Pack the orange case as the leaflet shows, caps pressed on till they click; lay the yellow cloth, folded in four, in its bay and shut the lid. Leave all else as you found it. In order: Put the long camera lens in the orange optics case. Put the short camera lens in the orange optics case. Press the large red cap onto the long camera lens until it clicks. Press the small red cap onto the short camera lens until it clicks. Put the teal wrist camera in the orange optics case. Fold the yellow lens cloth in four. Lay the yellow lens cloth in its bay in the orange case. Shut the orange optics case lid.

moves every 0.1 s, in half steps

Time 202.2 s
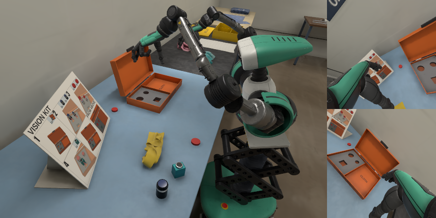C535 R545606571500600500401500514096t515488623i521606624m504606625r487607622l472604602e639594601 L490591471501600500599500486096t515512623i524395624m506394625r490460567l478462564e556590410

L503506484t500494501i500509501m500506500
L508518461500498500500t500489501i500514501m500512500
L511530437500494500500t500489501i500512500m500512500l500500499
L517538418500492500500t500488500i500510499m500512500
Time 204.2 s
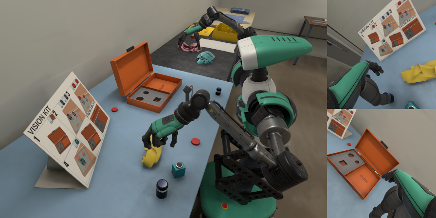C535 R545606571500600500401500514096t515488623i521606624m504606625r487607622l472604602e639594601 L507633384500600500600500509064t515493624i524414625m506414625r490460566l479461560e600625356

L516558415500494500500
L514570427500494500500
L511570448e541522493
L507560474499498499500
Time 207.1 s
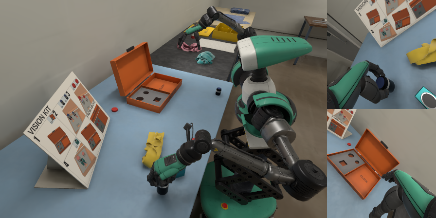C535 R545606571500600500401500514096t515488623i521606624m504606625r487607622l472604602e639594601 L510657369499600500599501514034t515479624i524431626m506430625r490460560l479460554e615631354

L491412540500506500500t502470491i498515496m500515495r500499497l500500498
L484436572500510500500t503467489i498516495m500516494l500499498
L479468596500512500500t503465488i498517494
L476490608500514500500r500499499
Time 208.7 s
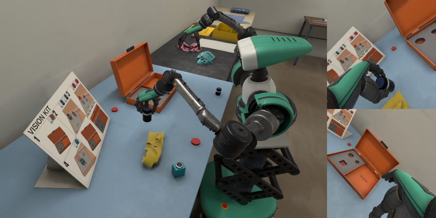C535 R545606571500600500401500514096t515488623i521606624m504606625r487607622l472604602e639594601 L490645456500600500596500473033t515478624i525431625m505429626r489458556l478458551e563616378

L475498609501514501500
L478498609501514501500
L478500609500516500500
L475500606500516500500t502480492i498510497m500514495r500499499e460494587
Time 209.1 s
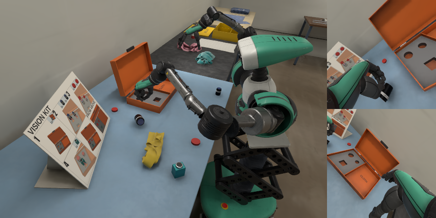C535 R545606571500600500401500514096t515488623i521606624m504606625r487607622l472604602e640594601 L485645480501600500592499462000t517452616i523444622m505445620r489458556l478458551e552613396

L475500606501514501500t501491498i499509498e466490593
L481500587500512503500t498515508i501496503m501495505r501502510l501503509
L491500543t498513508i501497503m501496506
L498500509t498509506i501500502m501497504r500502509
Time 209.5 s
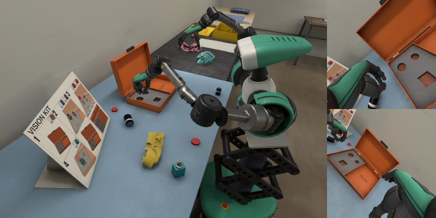C535 R545606571500600500401500514096t515488623i521606624m504606625r487607622l472604602e639594601 L482645494500600499590499456005t515462623i524441625m506443625r490460565l479461559e546612411

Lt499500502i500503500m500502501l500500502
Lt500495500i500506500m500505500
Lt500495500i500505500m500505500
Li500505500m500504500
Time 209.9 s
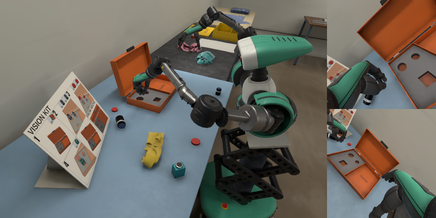C535 R545606571500600500401500514096t515488623i521606624m504606625r487607622l472604602e639594601 L482645494500600500590500456000t515459624i524447626m506448625r490460566l479461560e546612410

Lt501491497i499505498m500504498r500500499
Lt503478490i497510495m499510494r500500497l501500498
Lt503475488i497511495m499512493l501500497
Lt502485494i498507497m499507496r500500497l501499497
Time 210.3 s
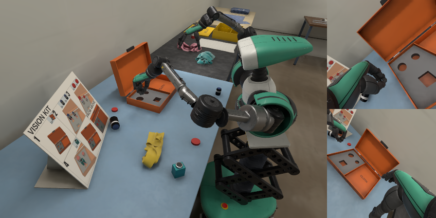C535 R545606571500600500401500514096t515488623i521606624m504606625r487607622l472604602e639594601 L482645494500600500590500456000t516454623i524449625m507449624r490460563l479461557e546612410

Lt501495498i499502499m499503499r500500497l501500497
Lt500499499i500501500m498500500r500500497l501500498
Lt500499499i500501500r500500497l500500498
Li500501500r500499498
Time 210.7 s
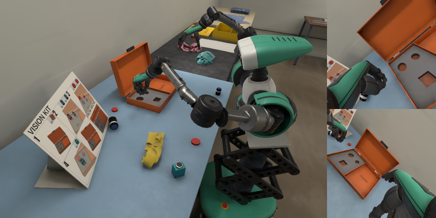C535 R545606571500600500401500514096t515488623i521606624m504606625r487607622l472604602e639594601 L482645494500600500590500456000t515456623i524448625m505449625r490460560l479461555e546612410

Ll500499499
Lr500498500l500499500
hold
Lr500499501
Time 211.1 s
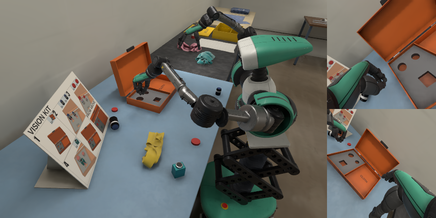C535 R545606571500600500401500514096t515488623i521606624m504606625r487607622l472604602e639594601 L482645494500600500590500456000t515456623i524448625m505449625r490458560l479460554e546612410

L497500495503498500500t500499500i500499500m500499500
L490502481508492500500t500512502i502489501m501488502r500500502l500500502
L481504464517484499500t500526501i501480501m501476501r500501505l500501504
L473508452524478497500t500530501i500475500m501473500
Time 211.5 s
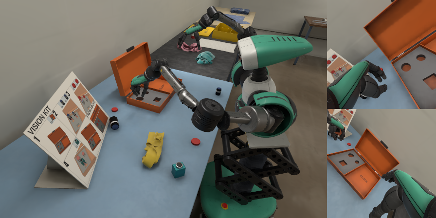C535 R545606571500600500401500514096t515488623i521606624m504606625r487607622l472604602e639594601 L479646489500600508593503464023t515472625i525434626m506433626r490459563l478460557e547614406

L470510446528476498500i499480499r500502503l501501503
L470510444528476498500r500500502l500500501
L470508444528476498500m500497500l500500501
L470510444528476498500e520518454
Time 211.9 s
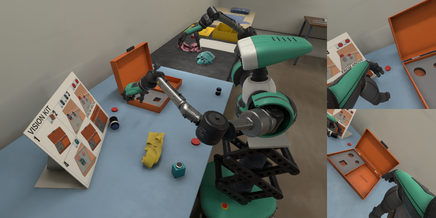C535 R545606571500600500401500514096t515488623i521606624m504606625r487607622l472604602e639594601 L472648478498596529598508482054t515488625i524419625m507419625r490460566l478461559e550619396

L470510444527474500500
L470510444528474498500
L471510445528476498500
L471510445528476498500
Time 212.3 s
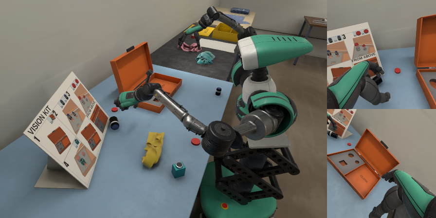C535 R545606571500600500401500514096t515488623i521606624m504606625r487607622l472604602e640594601 L465650467492588547600508502054t515488625i524419625m507419625r490459566l478461559e555623387

L470512446528474498500
L469514451527474500500
L466520457527476500500
L464526465528476498500e507514490
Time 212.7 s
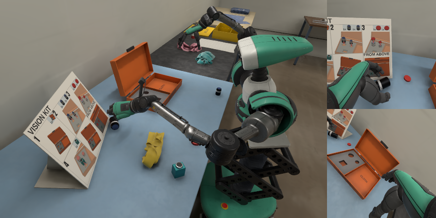C535 R545606571500600500401500514096t515488623i521606624m504606625r487607622l472604602e640594601 L458653457482576562597505522054t515488625i524419625m507419625r490459566l478461559e558628382

L466528472525478499500
L474524484520482499500
L483516492513488498500
L491506498506494500500
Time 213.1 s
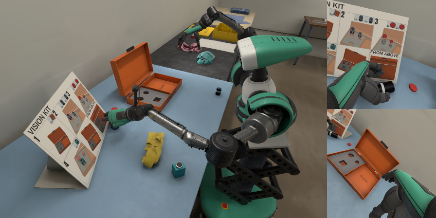C535 R545606571500600500401500514096t515488623i521606624m504606625r487607622l472604602e639594601 L453658454476569569594500533054t515488625i524419625m507419625r490459566l478461559e558631382

hold
hold
L497528506499498501500
L493556510499496501500
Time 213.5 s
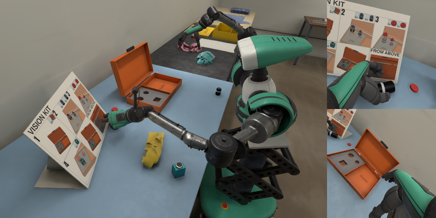C535 R545606571500600500401500514096t515488623i521606624m504606625r487607622l472604602e639594601 L452662455474568568594500535054t515488625i524419625m507419625r490459566l478461559e558632382

L495560509
L497542503
L500522500
hold
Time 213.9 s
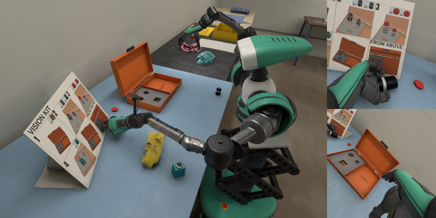C535 R545606571500600500401500514096t515488623i521606624m504606625r487607622l472604602e639594601 L451669456474568568593500536054t515488625i524419625m507419625r490459566l478461559e557636383

hold
hold
L501504501t500496500i499503500m500503500
L500508500501498499500t500494500i499505500m500505500
L500506500t500494500m500505500
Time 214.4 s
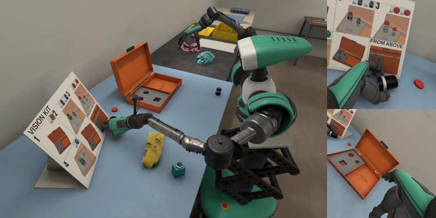C535 R545606571500600500401500514096t515488623i521606624m504606625r487607622l472604602e639594601 L451670456474568568593500536049t515485625i524421625m506421625r490459566l478461559e557636384

Lt500495500i500505500m500505500
Lt500496500i500505500m500505500
Lt500496500i500505500m500505500
Lt500496500i500505500m500501500
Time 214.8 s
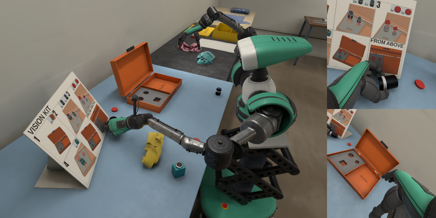C535 R545606571500600500401500514096t515488623i521606624m504606625r487607622l472604602e639594601 L451671456473568568593500537039t515481625i523427625m506426626r490459566l478461559e557636384

Lt500500499i500505500
Lt501488497i500505499m500506498r500500499l501500499
Lt502475493i499511497m499513496r500500497l501500497
Lt503464488i498515495m499517494
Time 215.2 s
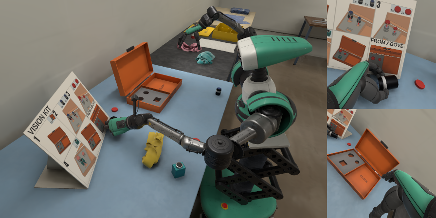C535 R545606571500600500401500514096t515488623i521606624m504606625r487607622l472604602e639594601 L451671456474568568593500537036t515479624i524429625m506428625r490459565l479461558e557636384

Lt503466489r500500497
Lt503466489i498516496m500517494r500500497l500500498
Ll500500498
Lr500500497l500500498
Lr499500497l500499498
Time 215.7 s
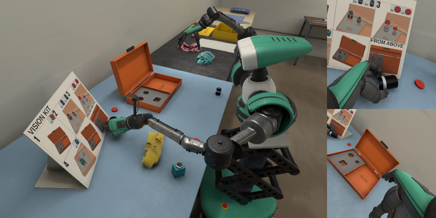C535 R545606571500600500401500514096t515488623i521606624m504606625r487607622l472604602e639594601 L451671456474568568593500536035t515478624i524429625m506428625r491460561l479460555e557636384

L506484500
L516460501r500499497l500499498
L525436509493504502500e508470488
L531422520483508504500e503460494
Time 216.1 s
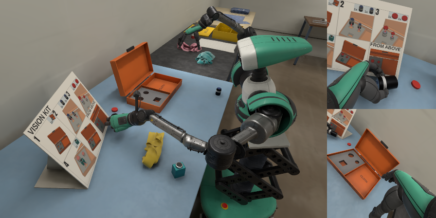C535 R545606571500600500401500514096t515488623i521606624m504606625r487607622l472604602e639594601 L454664456474569567593501536035t514478624i524429625m506428625r490459558l478459553e558633382

L531428531476512506500t504466489r500499499l500499498
L526456540469516505500
L518474543468518506500
L515482543466518508500r499499499
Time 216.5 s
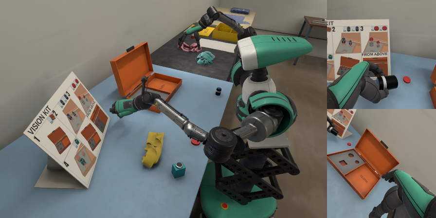C535 R545606571500600500401500514096t515488623i521606624m504606625r487607622l472604602e639594601 L459654464477581554596511524035t515478624i524429625m507428625r490458557l478458551e556627385

L515484543466518508500
L514486545465518506500
L515488543465518506500
L515488543466518508500e484472536
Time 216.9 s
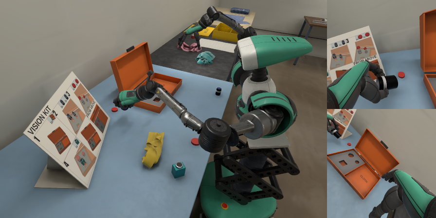C535 R545606571500600500401500514096t515488623i521606624m504606625r487607622l472604602e639594601 L462651472479592534598520507035t515478624i524429625m507428625r490457556l478458551e552623392

L515486543466518508500
L515486543466518508500
L517490544468518506500
L515490546468518506500
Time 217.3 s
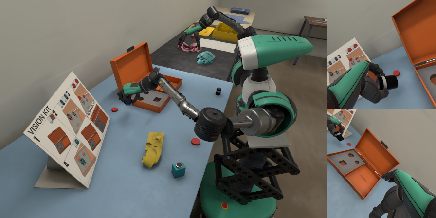C535 R545606571500600500401500514096t515488623i521606624m504606625r487607622l472604602e640594601 L466650481477596514596524488035t515478624i524429625m507428625r490457556l478458551e549617400

L514488545466518508500
L515488543466516508500t505467488
L518488543466516508500e494472546
L518490543466518508500
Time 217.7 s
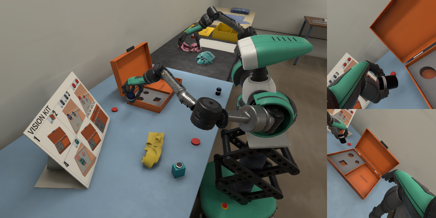C535 R545606571500600500401500514096t515488623i521606624m504606625r487607622l472604602e639594601 L468648489473596493592524470035t516478624i524429625m507428625r490457556l478458551e546613411

L517490544466518508500
L517490544466518508500
L518490543466518508500
L518488543466518508500
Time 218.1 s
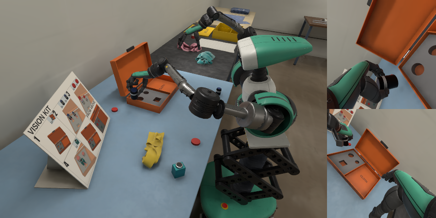C535 R545606571500600500401500514096t515488623i521606624m504606625r487607622l472604602e639594601 L472646498466590473586518452035t517478624i524429625m507428625r490457556l478458551e545609421

L518490543466518508500t502467489i498517495
L518494543466516508500
L517502550468516506500e509486559
L519516560468516506500
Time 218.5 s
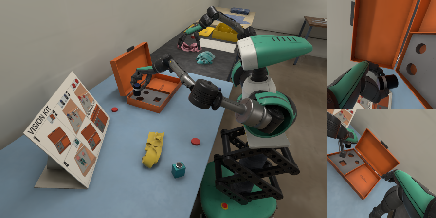C535 R545606571500600500401500514096t515488623i521606624m504606625r487607622l472604602e639594601 L475645507457579457578508438035t517478624i524429625m507428625r490457556l478458551e546606434

L517530559476512506500
L513540549489506503500
L505532531t501467488
L502514513
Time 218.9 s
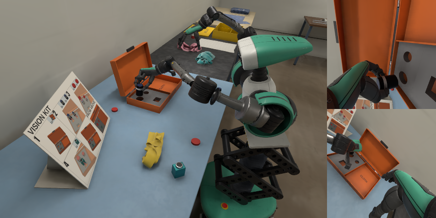C535 R545606571500600500401500514096t515488623i521606624m504606625r487607622l472604602e639594601 L477652517453573450574503433035t517478624i524429625m507428625r490457556l478458551e547609445

hold
hold
L501498499
L501510501501500496500
